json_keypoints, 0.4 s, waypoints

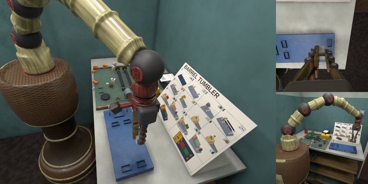R 530 -562 159, 0 1 -100, 15 -99 -1, 15. Base. Camera 448 -859 604, 17 77 -62, 98 -18 4
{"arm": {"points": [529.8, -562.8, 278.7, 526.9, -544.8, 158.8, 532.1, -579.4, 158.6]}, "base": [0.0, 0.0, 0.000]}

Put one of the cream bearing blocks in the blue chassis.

{"arm": {"points": [535.3, -599.2, 219.8, 533.8, -586.0, 99.7, 537.4, -613.2, 99.9]}}
